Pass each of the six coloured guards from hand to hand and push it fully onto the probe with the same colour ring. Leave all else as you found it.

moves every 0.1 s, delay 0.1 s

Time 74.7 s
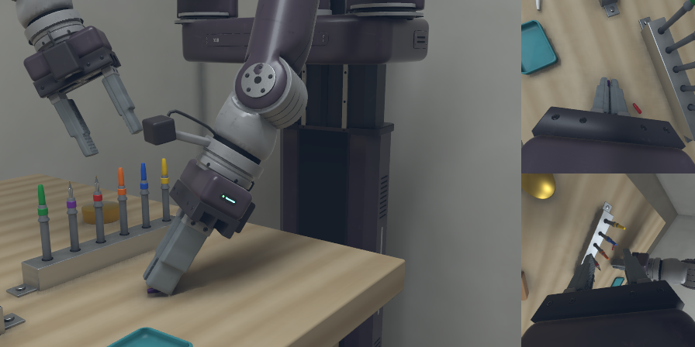C512 R452528418546588488589454501052e445435478 L470559384448583480464500593006e517453430

R492498500511531484500 L498466508494509505500
R493498499511530485500 L495458515490514508500
R494498499510530485500 L491454521487519511500
R494498498510531484500 L486454527485522513500
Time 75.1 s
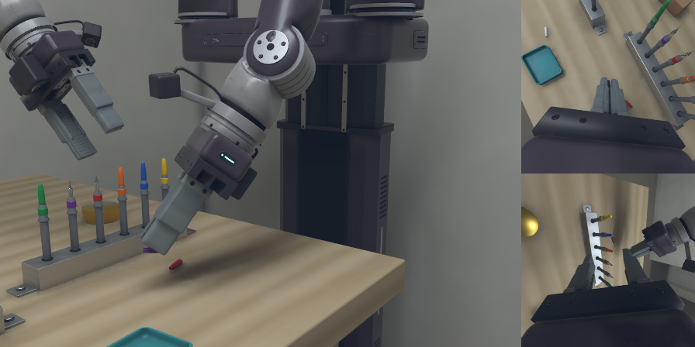C512 R449527418557579478566440455052e438435477 L469546387441578479475506596006e521444434

R495498497511531484500 L482456532485524514500
R497498497511530484500 L478461537485524514500
R497498497510531484500 L475467540485524513500
R497499497510530485500 L474473541486522513500
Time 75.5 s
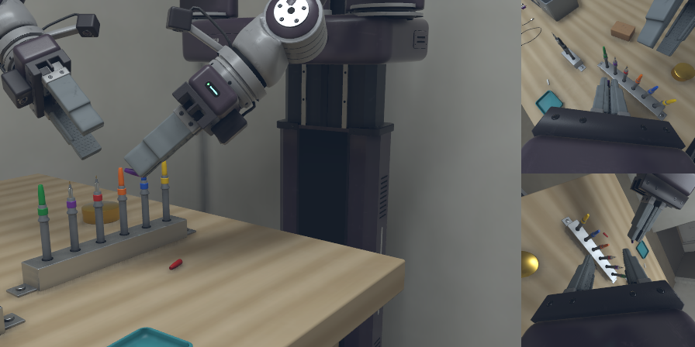C512 R447527416562570463524439424052e434436479 L462529400422561486503526596006e525436443

R499499498510527487500 L475478539487520512500
R500499498507519490500 L481485530491514509500
R500499499504512494500 L488491520494509506500
R500499500502506497500 L494495511497505503500
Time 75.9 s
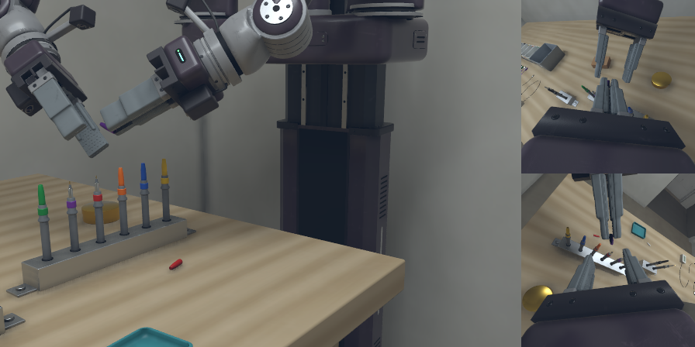C512 R446526415558564449482450416052e433434480 L452520414412547498522545586006e524436449

R500499500500503499500 L497497504
hold
R501499501500500500500
hold
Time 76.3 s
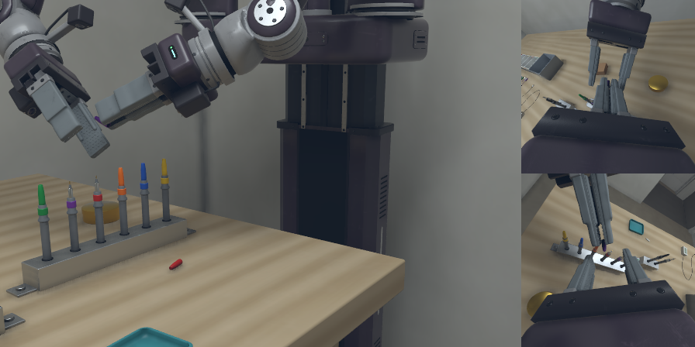C512 R445527414556563447475452416052e433434481 L450519417411545501525548584006e523436450

hold
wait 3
R501500501
hold
hold
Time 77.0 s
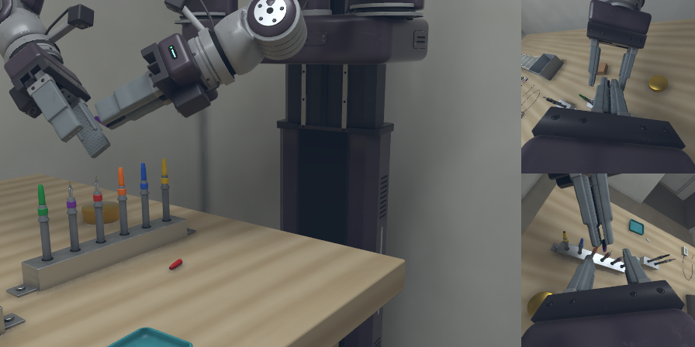C512 R446527415557563447475452416052e433434481 L450519417411545501525548584006e523436450

hold
R501498502500500500468
R502496503
R503494503
R503493504
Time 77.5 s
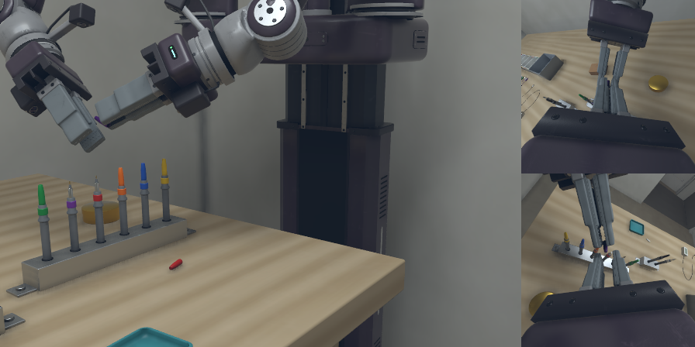C512 R446526415556563447475452416020e433433481 L450519417411545501525548584006e523436450

R503493504
R503493504
R502494503
R502496502
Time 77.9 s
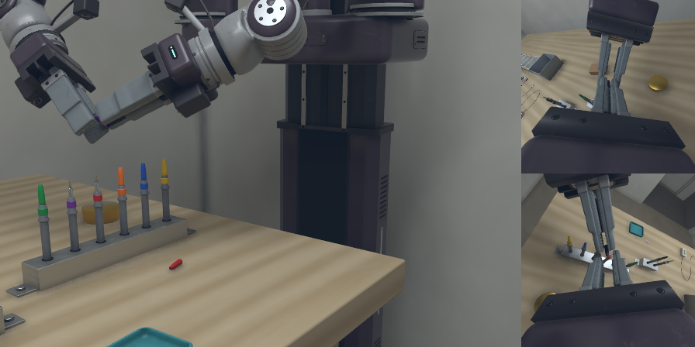C512 R447523416556563447475452416020e434431482 L450519417411545501525548584006e523436450

hold
hold
R500499501500500500480
hold
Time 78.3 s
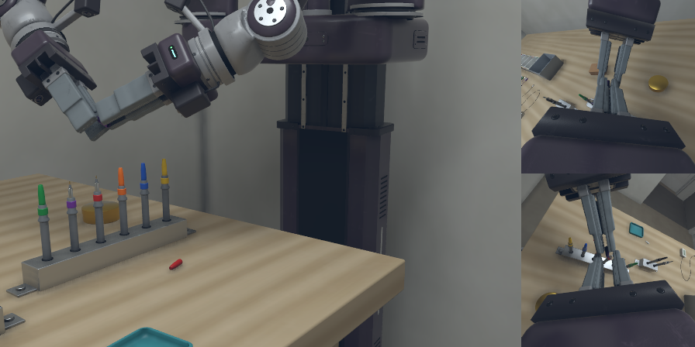C512 R447523416556563447475452416017e434430482 L450519417411545501525548584006e523436450

hold
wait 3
L501499501500500500528
hold
hold
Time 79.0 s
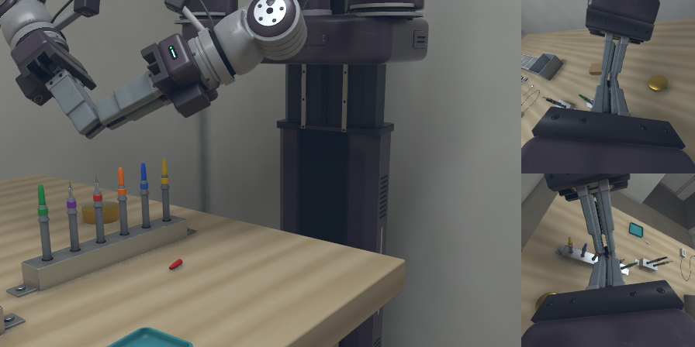C512 R447523416556563447475452416006e434430482 L450519417411545501525548584020e523436449

hold
L502498501
R500500500499499501500 L504496502
R500502499498496503500 L509495501501499499500
R500503497497492506500 L514497498504496497500
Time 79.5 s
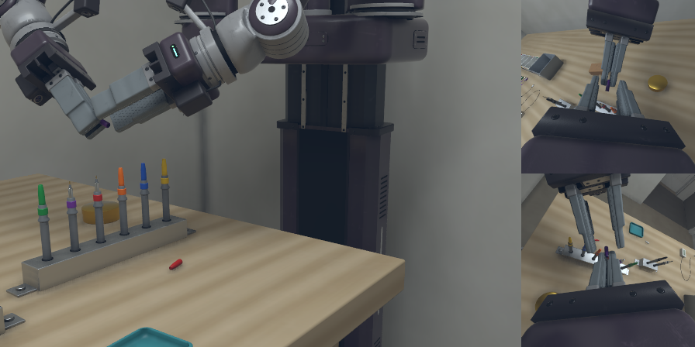C512 R447523416556563447476451416006e434430482 L451518417411545501525548584034e523435450

R501503495495486511500 L516503494507492494500
R502503493493480515500 L517510489511487491500
R501502492491476518500 L517516486514483489500
R501502491490474519500 L516520485516480488500
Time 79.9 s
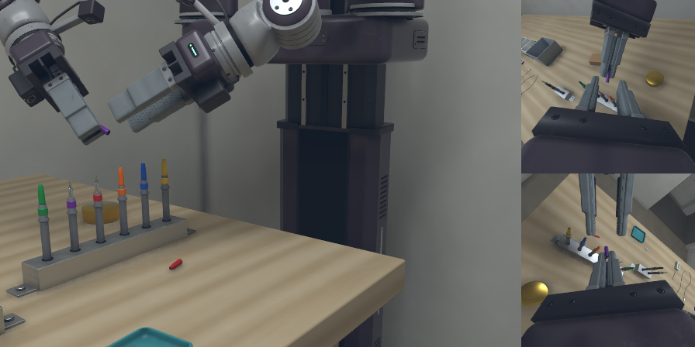C512 R447525414557568453500444417006e435432480 L457520414415552496518537591034e526432450

R501502491490474520500 L515521486516478488500
R500503492491474520500 L515521488515478489500
R500502492491474520500 L514521489513477489500
R500502491490474520500 L513521489512475489500
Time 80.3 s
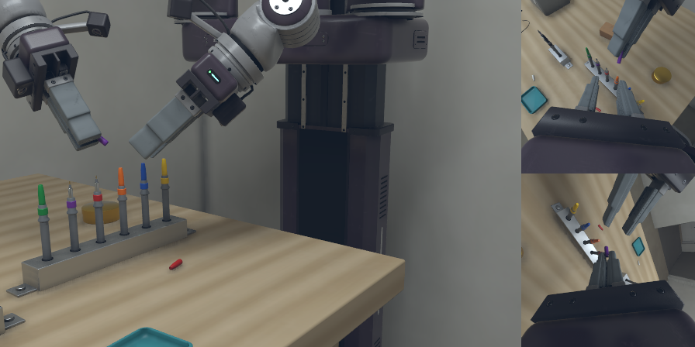C512 R447526410552578464545440435006e439434477 L463528408427567486493514599034e524431448

R500502491490474519500 L511521490511474490500
R499502490490474519500 L510521492511474491500
R499502490490474520500 L509520493509474491500
R499502490490474520500 L508520494508473491500
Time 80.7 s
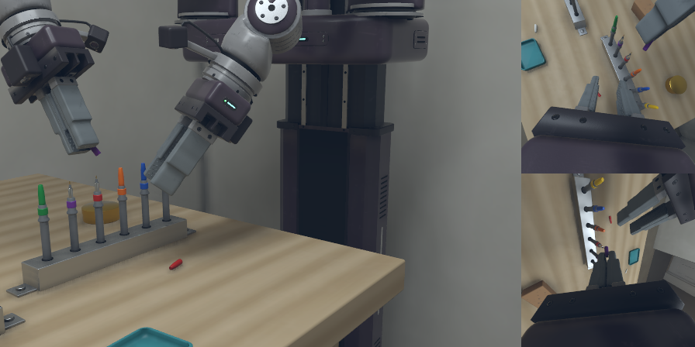C512 R447527405541586470581451468006e443435474 L468538403444579476459499591034e520432447

R500501490491475520500 L507519496507472492500
R499501490491475520500 L506519497505472493500
R499501490490475519500 L505518498504472494500
R499501490491476518500 L504517500503474495500
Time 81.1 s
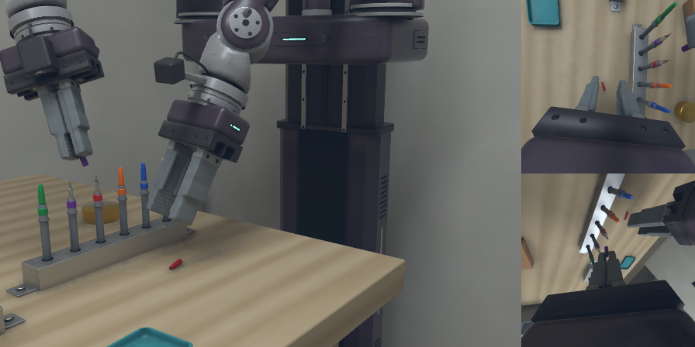C512 R447528401526592471597475507006e448435472 L471547401465588467427497568034e515438450

R499500491492480515500e506501498 L503513501502479496500e496524513
R500500494495486511500e504500499 L502509502500485497500e495516507
R500499498497492506500 L501504501499491498500e496508503
R500499500 L500501501e497504501
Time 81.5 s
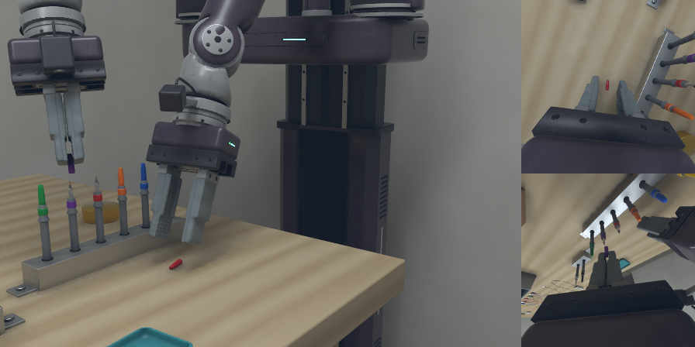C512 R446529396515593467593498537006e452435471 L472553400481591462409499542034e514447455

R500499501499499501500e500501500 L501500501500499499500e499503500
hold
R501499501 L500499501
hold
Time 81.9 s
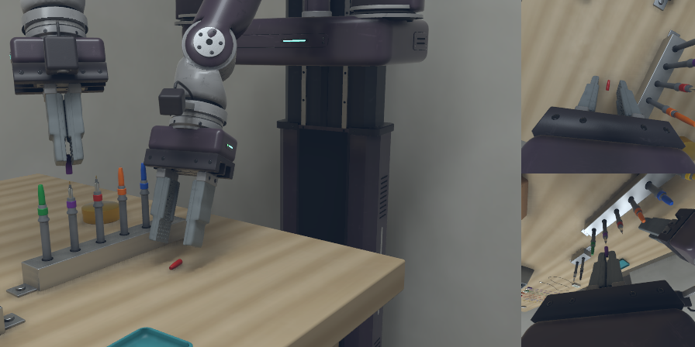C512 R446529396514593466592501540006e452435471 L472553400484591461408500539034e513448455

hold
hold
R500501501
R500502501
R500504501500500499500
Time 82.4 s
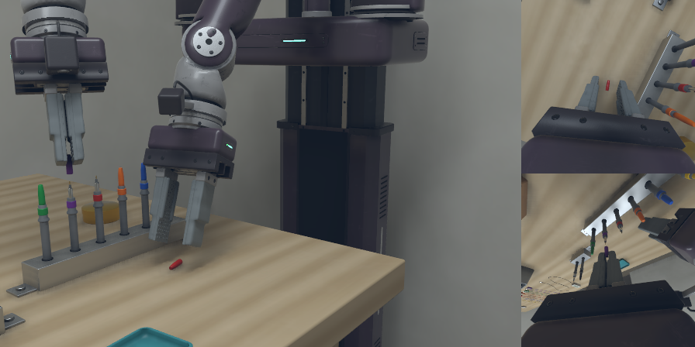C512 R446529396514593466592501540006e452435471 L472553400484591461408500539034e513448455

R500505501
R500507501
R500507501
R501507501
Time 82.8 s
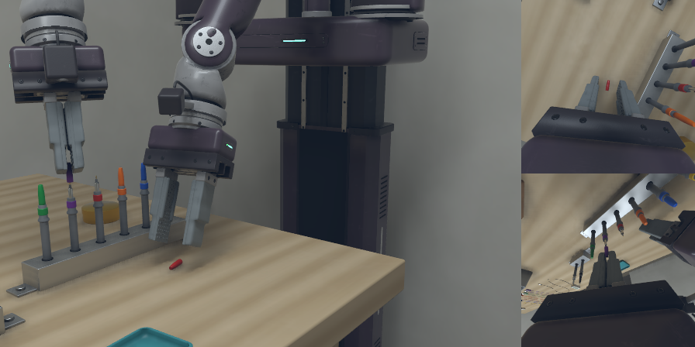C512 R446532396514593466592500540006e452438471 L472553400484591461408500539034e513448455

R501507501
R501508501
R501507501
R501507501
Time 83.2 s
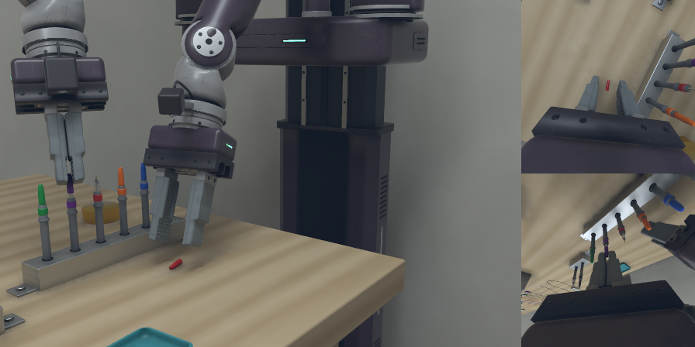C512 R446534396514593466592501540006e452440470 L472553400484591461408500539034e513448455

R501509501
R501507501
R501507501
hold
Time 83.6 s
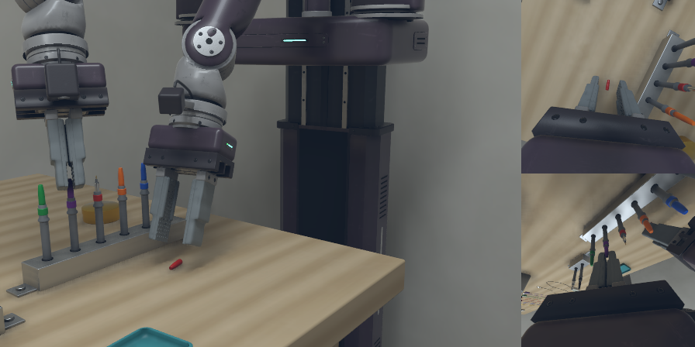C512 R446536396514593466592501540006e452441470 L472553401484591461408500539034e513448455

hold
R501502501
R500499501
R500498501
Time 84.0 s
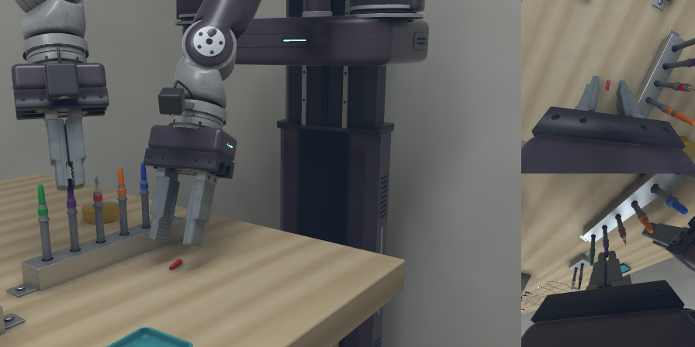C512 R446536396514593466592501540006e452441470 L472553401484591461408500539034e513448455

hold
hold
hold
hold
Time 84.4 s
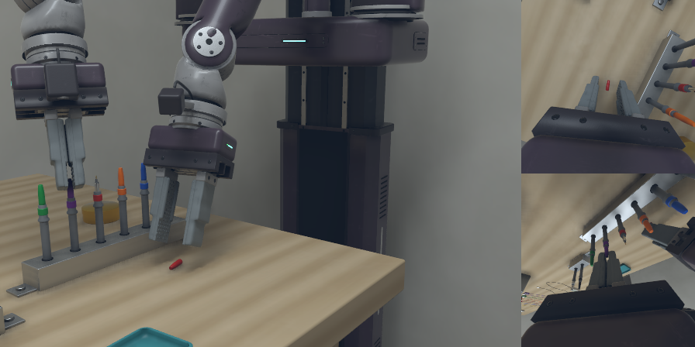C512 R446536396515593466592500540006e452441470 L472553400484591461408500539034e513448455

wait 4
R500497501
hold
R500497501
hold
hold
R500502501 L500502502500500500479
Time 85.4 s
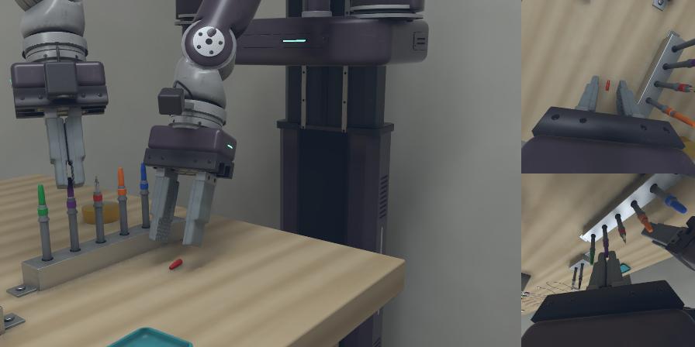C512 R446535396515593466592500540006e452440470 L472553400484591461408500539034e513448455

R500505501 L500506503
L500509503
R500504501 L499511502
L499510501
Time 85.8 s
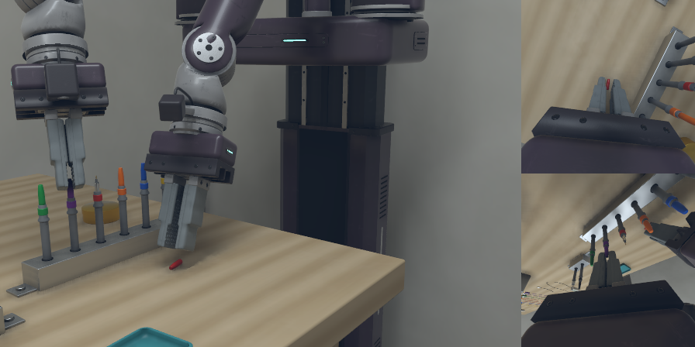C512 R446536396514593466592501540006e452441470 L472556401484591461408500539013e513450455

R500504501500500500511 L499508501
R500502501 L500505501
R500498501 L500503501
R500495502
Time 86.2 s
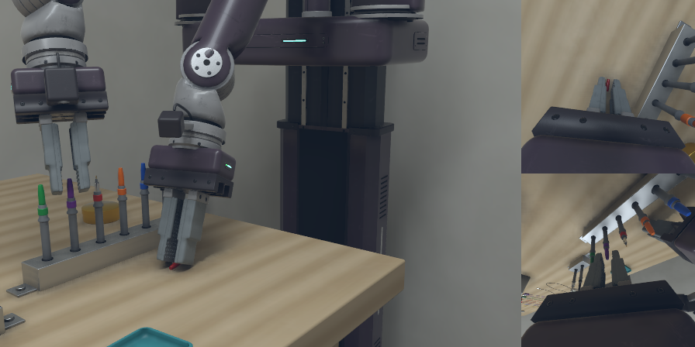C512 R446537396515593466592500540017e451442470 L472559401484591461408500539013e513453455

R500495501
R500489501
R500483501
R501480501
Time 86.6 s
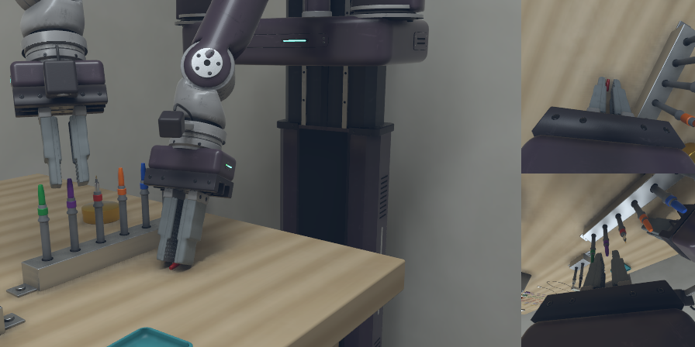C512 R446534396514593466592501540017e452440470 L472559401484591461408500539013e513454455

R501482501
R500489501
hold
hold
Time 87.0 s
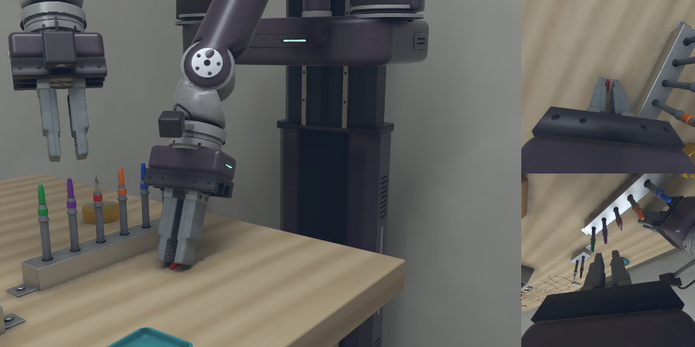C512 R446527396514593466592501540017e452435472 L472559401484591461408500539013e513454455

hold
hold
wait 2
R500500500
hold
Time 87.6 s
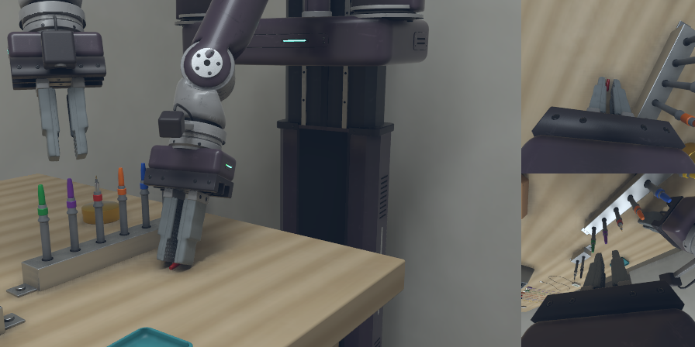C512 R446527396514593466592500540017e452435472 L472559401484591461408500539013e513454455

R501500501
hold
hold
L501501501500500500497
hold
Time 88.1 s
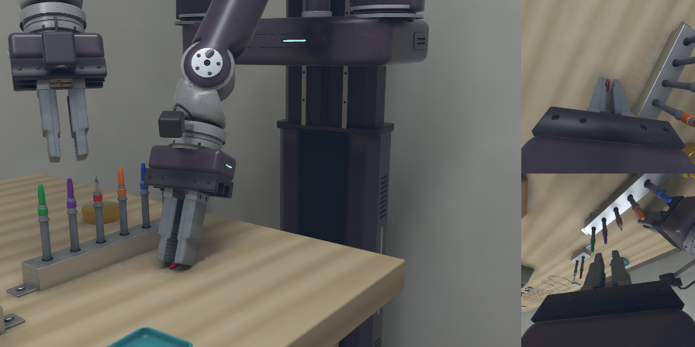C512 R446528396514593466592500540017e452435471 L472559401484591461408500539013e513454455

hold
R500499501 L501501501500499500497
hold
L501501500500500500500
